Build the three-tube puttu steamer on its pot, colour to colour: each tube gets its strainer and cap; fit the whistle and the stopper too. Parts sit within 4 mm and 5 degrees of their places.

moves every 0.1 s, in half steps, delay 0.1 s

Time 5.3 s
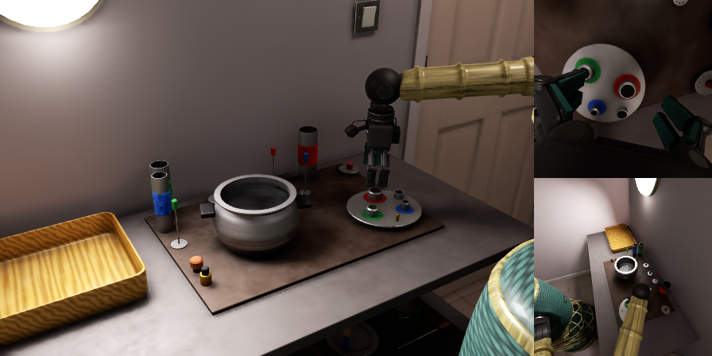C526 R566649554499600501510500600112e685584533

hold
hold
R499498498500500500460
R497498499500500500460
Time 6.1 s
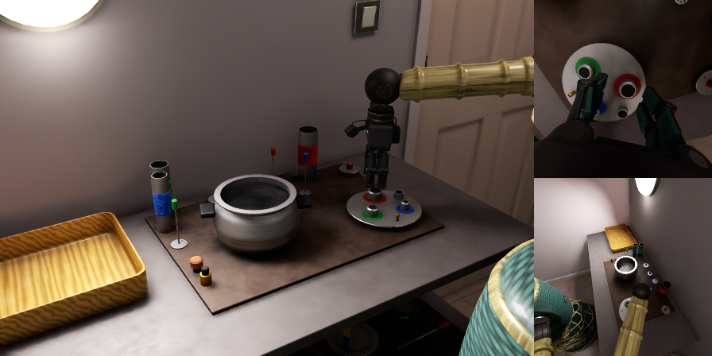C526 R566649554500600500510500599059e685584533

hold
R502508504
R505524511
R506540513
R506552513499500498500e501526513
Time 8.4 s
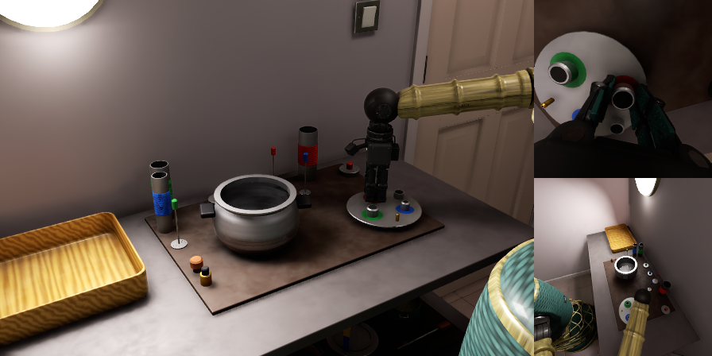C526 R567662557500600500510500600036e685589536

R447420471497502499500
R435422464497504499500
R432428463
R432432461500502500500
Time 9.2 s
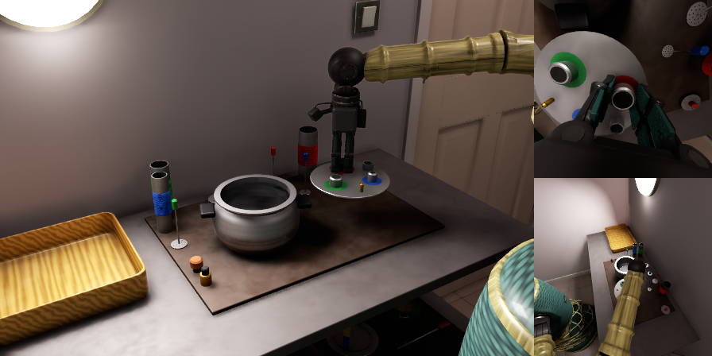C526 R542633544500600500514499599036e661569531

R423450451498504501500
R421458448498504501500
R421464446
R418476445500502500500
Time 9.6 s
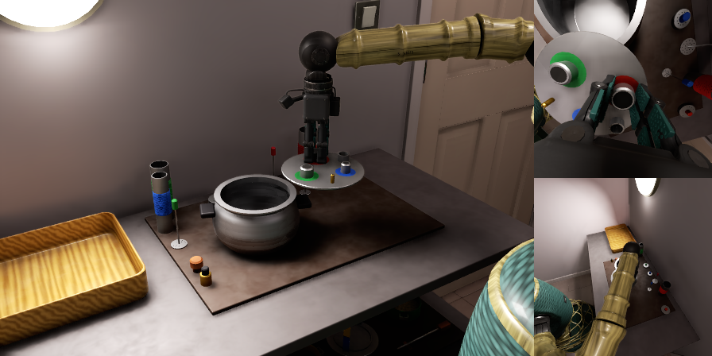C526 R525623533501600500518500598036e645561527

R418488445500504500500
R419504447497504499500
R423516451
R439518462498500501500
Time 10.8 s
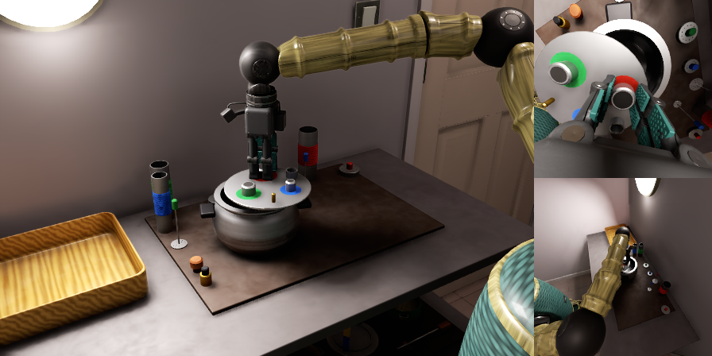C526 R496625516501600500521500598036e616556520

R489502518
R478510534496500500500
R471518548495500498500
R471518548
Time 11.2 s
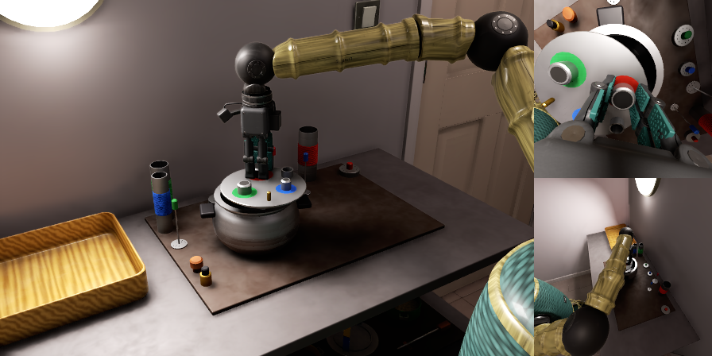C526 R493627522501600499521501598036e614558521

R477514537
R488510521
R495512509
R500516500
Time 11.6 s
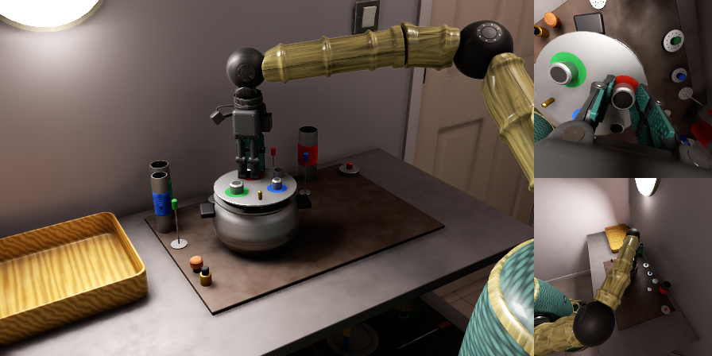C526 R489632529502600498521501598036e608563523

R501520497
R501514497
hold
R500502500
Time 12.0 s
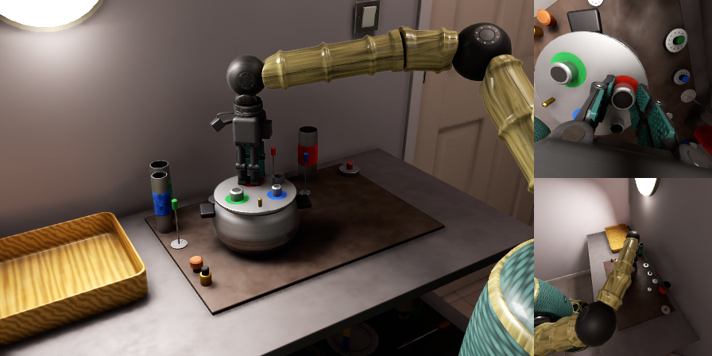C526 R489635529502600499521501598036e608564524

hold
hold
R500506500500502500516
hold
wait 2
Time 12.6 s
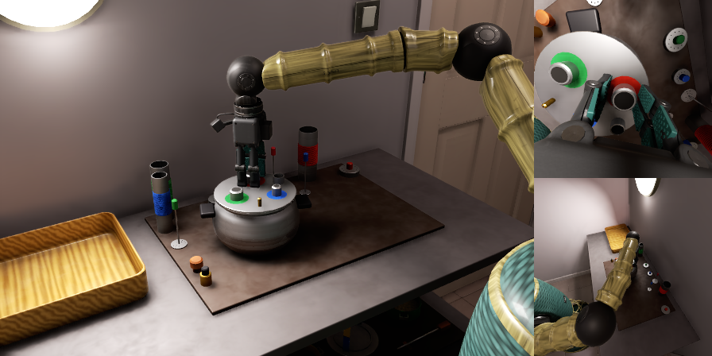C526 R489636529502600499521501598052e608564524

hold
hold
R498480496
R492456493
R476438476502500504500
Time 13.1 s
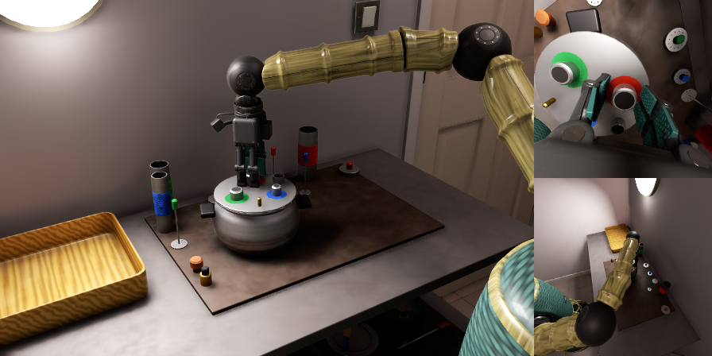C526 R489635529502600499521501598052e608564524

R458438455502502510497
R444458435504504514497
R438480422505504515497
R435500415505504515500
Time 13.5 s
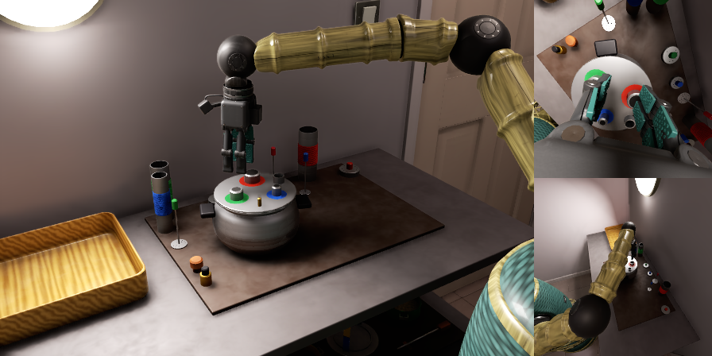C526 R481623521496600500523501597049e604559518

R439514414504504518500
R442530416504506518500
R446542419504506518500
R453558425504504518500
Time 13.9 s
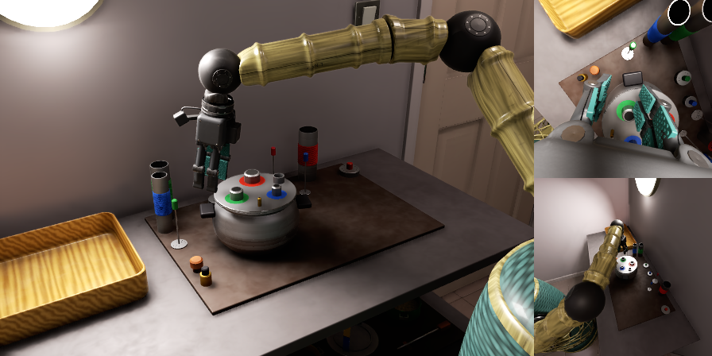C526 R467626503484599505526500596049e596556512

R465572432504504518500
R479586448504504518500
R487590462502504514500
R496576476500502511500
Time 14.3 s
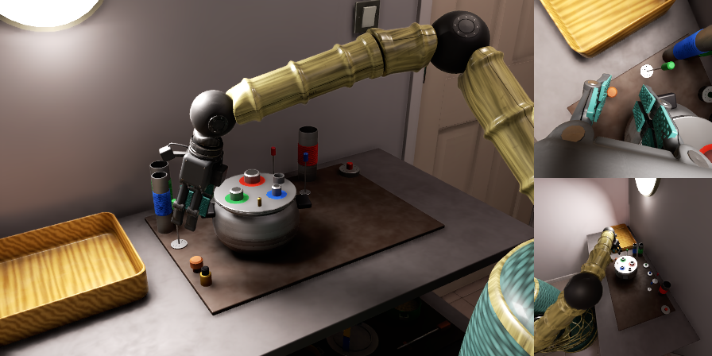C526 R459640489472596509530500596049e590556508

R499558487501502506500
R502530495
R500510500501500502500
hold
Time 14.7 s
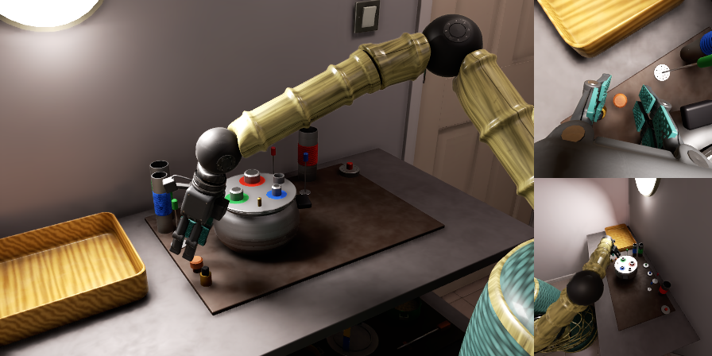C526 R458653485467594510531500595049e587557507

hold
R502516499e497500497
R502534499e490504498
R500538500e489508500
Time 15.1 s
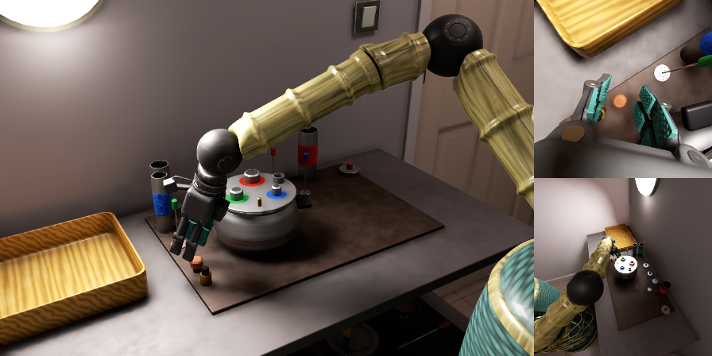C526 R458654485467594510531500595049e587557507

R500530500
R500518500
hold
hold
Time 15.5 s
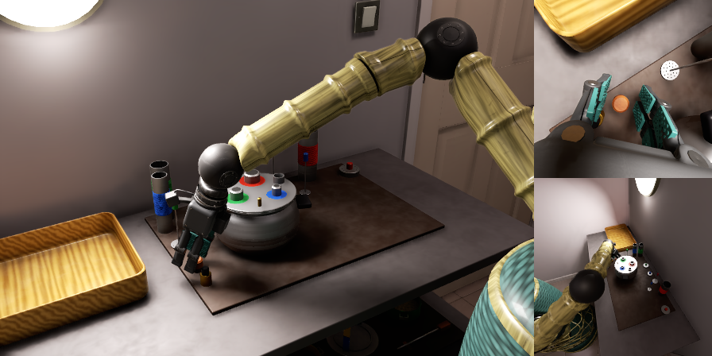C526 R458661485467594510531500595049e585559507

R502498499500500500460
R502498499500500500460
R500500500500500500460
R499500498500500500467
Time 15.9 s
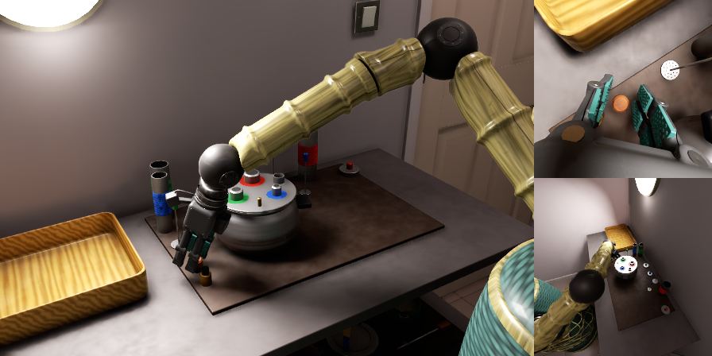C526 R458661485467594510531500595032e585558507

hold
R500500500
hold
hold
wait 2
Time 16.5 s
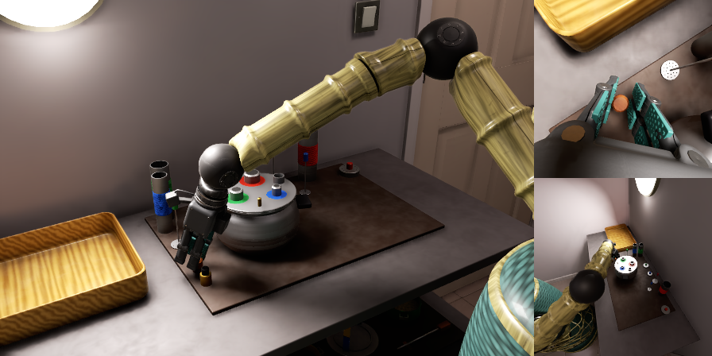C526 R458661485467594510531500595026e585559507

hold
R500478500
R503452503
R512426508500504500500
R519410513500506500500
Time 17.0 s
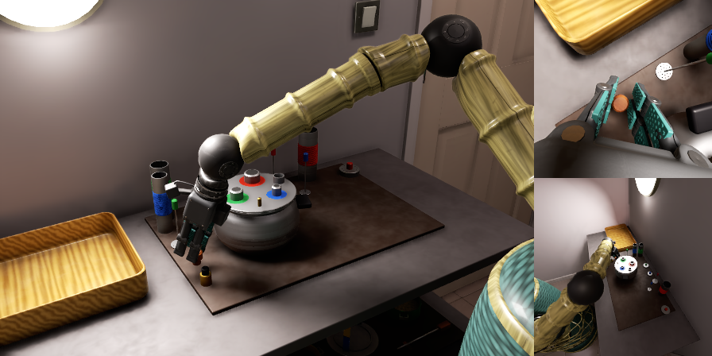C526 R459654486467594511531500595026e587557507

R524402520500508500500
R531404525499508498500
R538410535499508498500
R545416541500508500500e561472499
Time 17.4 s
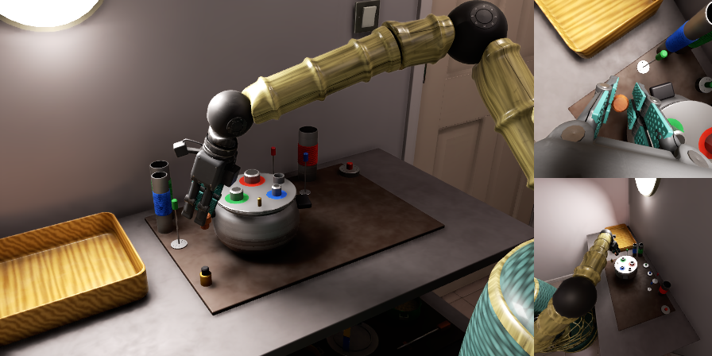C526 R465634490468594512537501593026e597551507

R551430549500510500500
R559442557500510500500
R564464570499510498500
R569484574499510498500
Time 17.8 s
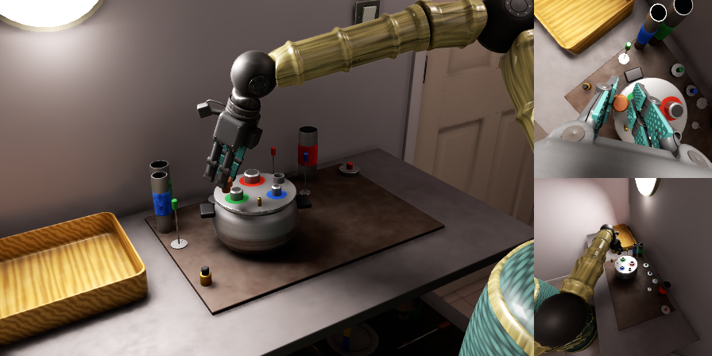C526 R477619502468594514543501590026e612546508

R568498577502508499500
R568506577502508499500
R569512574500508500500
R564518570499506498500
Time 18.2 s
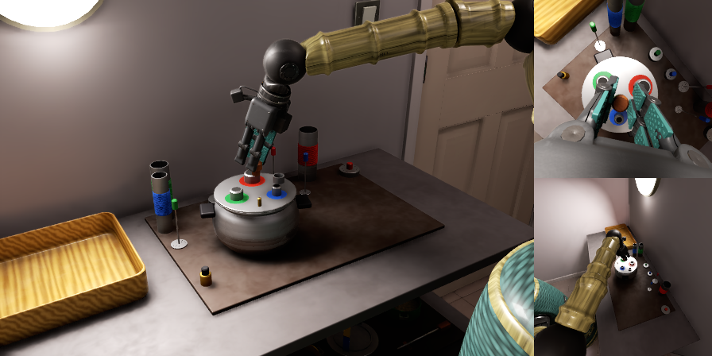C526 R492619518469594516549501587026e628548514

R552516556501504497500
R536514536502504499500
R516506517
R504500505
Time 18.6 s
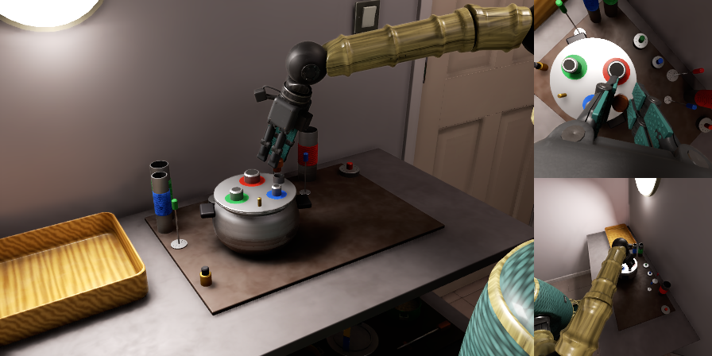C526 R503622529470594517552501586026e639552519

hold
hold
R500508500
R501516502
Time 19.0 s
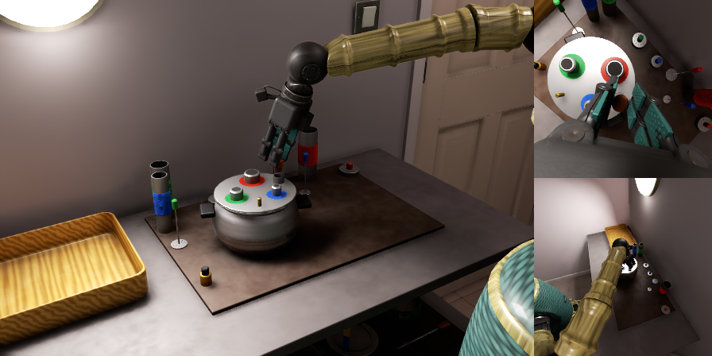C526 R503623529470594518552501586026e640552519

R501520502
R499516498
R499512498
R497508499
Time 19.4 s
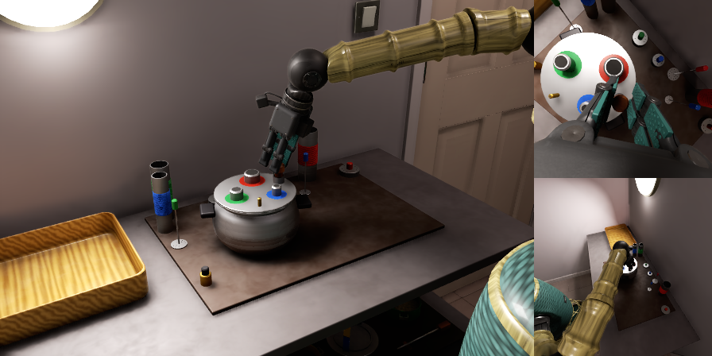C526 R503626529470594518552501586026e639553520

hold
R500504500
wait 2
R500504500499500498510
hold
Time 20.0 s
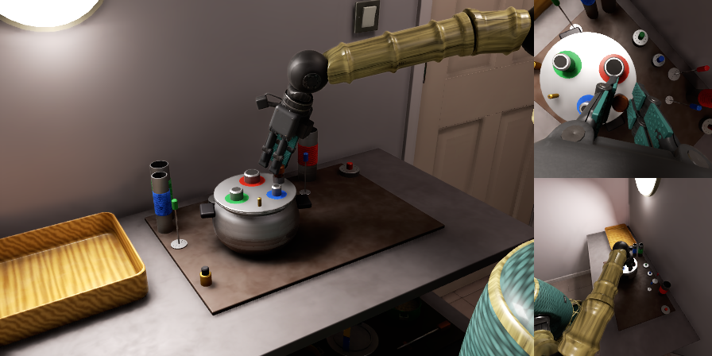C526 R503627529470594518552501586026e639553520

hold
hold
R497492499
R494482501
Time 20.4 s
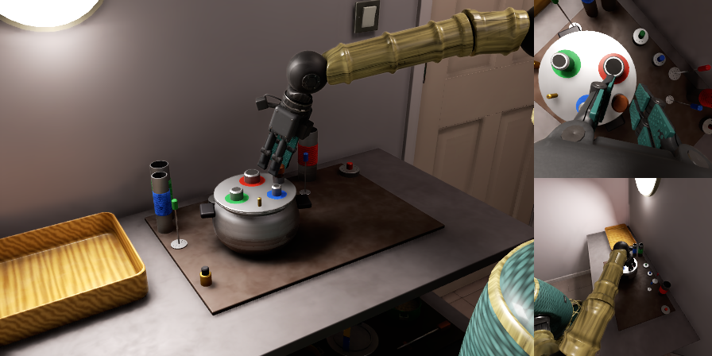C526 R503627529470594517552501586037e639553520

R494474501
R495472502
R497480503
R498490501
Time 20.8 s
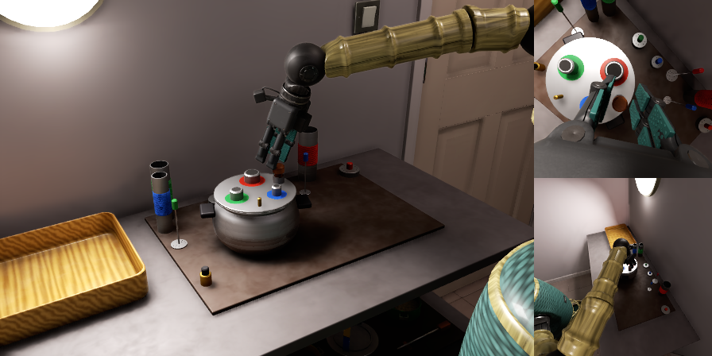C526 R502622530470594517552501586036e638552519

hold
hold
R500500500500500500471
hold
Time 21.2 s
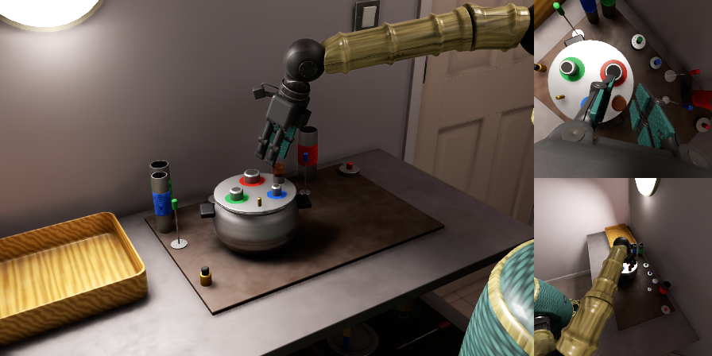C526 R502621530470594517552501586036e638552519

hold
hold
hold
hold
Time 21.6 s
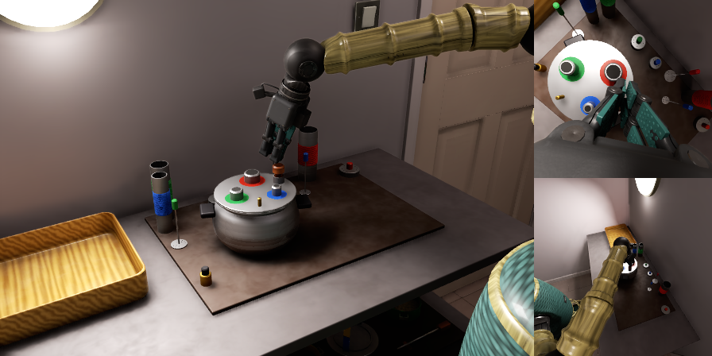C526 R502621530470594517552501586005e638552519

R499504498
R499512498
R500518500
R498522501
R498526501500500500497
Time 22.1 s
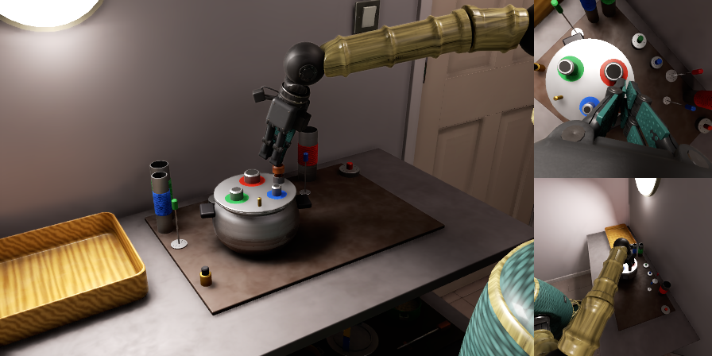C526 R501623530470594517552501586005e638552520

R496532502500500500503
R495534502
R497532503
R496536502
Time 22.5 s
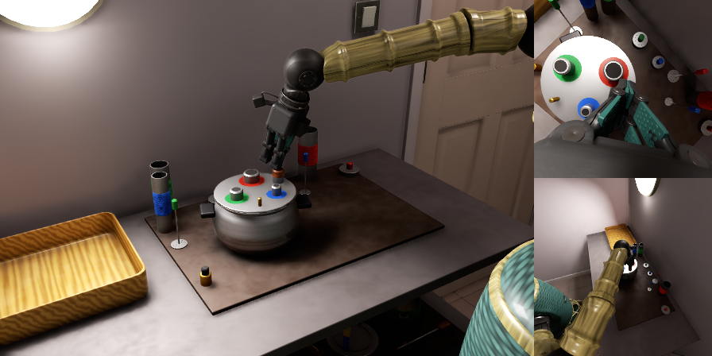C526 R501626530470594517552501586000e637553520

hold
R499526503
R501512502
R502504499
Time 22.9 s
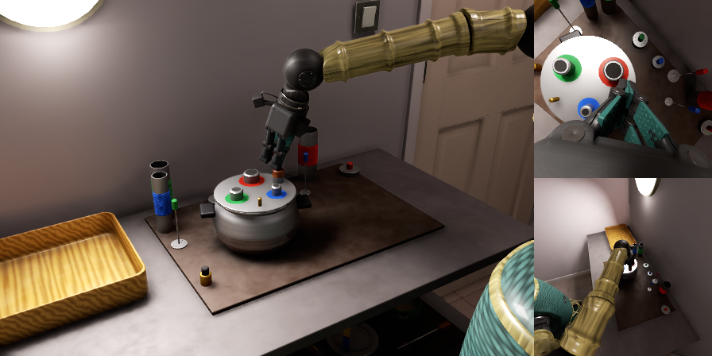C526 R501626530471594517552501586000e637553520

hold
R500504500
hold
hold
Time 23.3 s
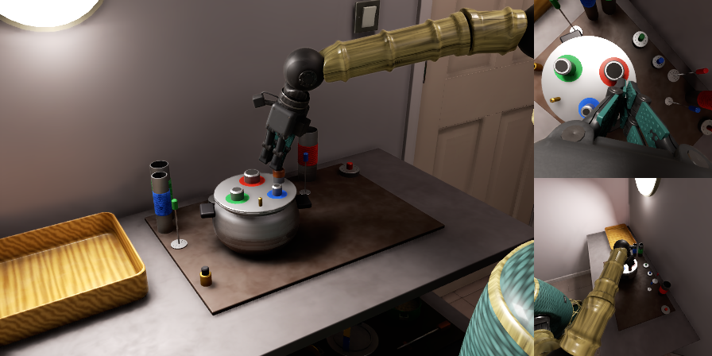C526 R501626530470594517552501586004e638553520

R489490485
R478478466500498500500
R460468441500494500500
R449468422500492500506
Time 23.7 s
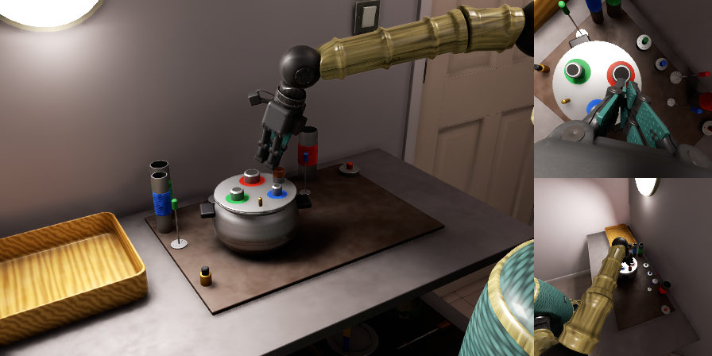C526 R498623525470594517551501586005e636552519

R442482412500490500500e443474467
R441500408500488500518
R442518410500488500500
R443532414500488500518
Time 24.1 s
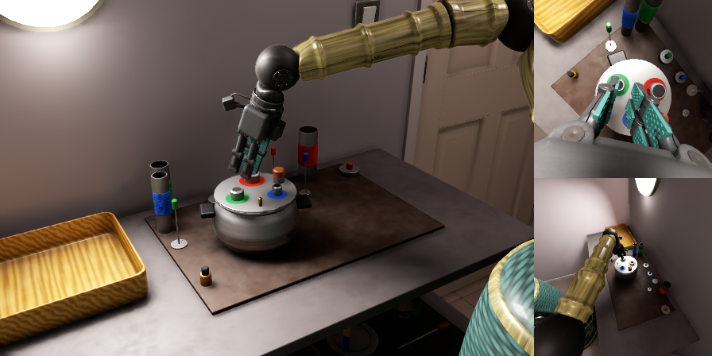C526 R486620506469594514544500590026e623547512

R444538416500486500500
R447542417501486502509
R448554420499488503500
R452564427498488501500
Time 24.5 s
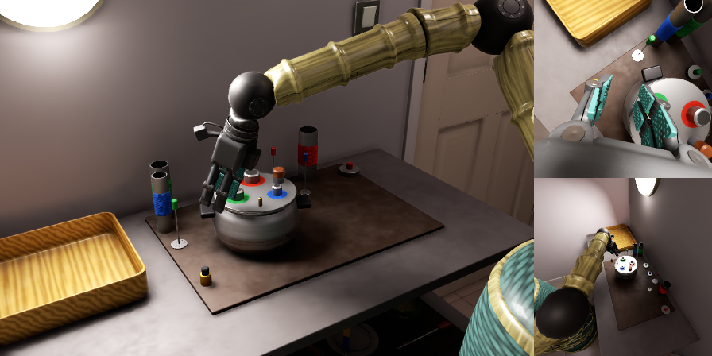C526 R473629488468594512535500594046e608547508

R459576439500490500500
R467582451500492500500
R479572468498492501500
R488554483e472512497
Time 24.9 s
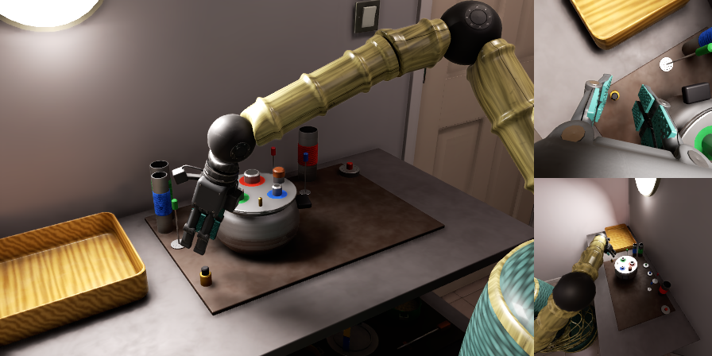C526 R465646476468594510528500596046e593551504

R498528495e487502495
Re497500497
hold
R501500502
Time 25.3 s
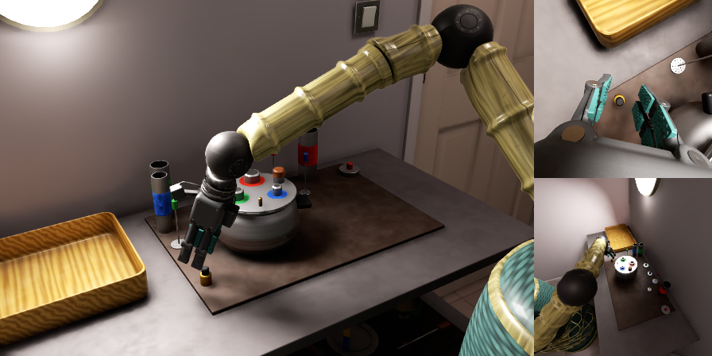C526 R464651475467594509527501596046e590552504

R500504500
R499524498
R500546500
R500552500
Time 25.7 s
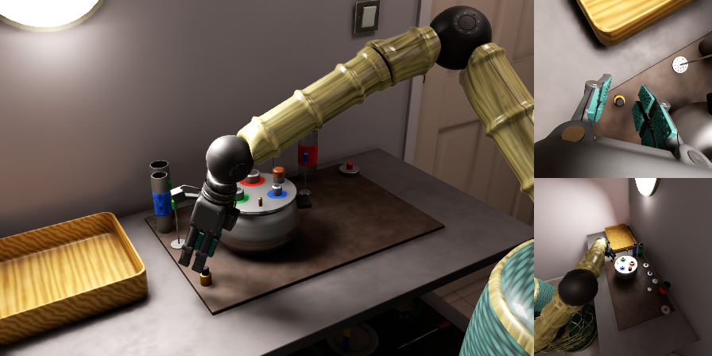C526 R464655475467594508527501596046e589553504

R500544500
R501524497
hold
R500500500502500499500
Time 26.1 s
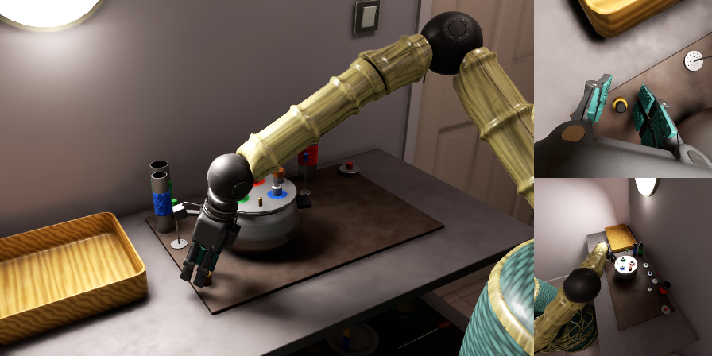C526 R464662475467594508527501596046e586555505

R500500500502500499463
hold
hold
hold
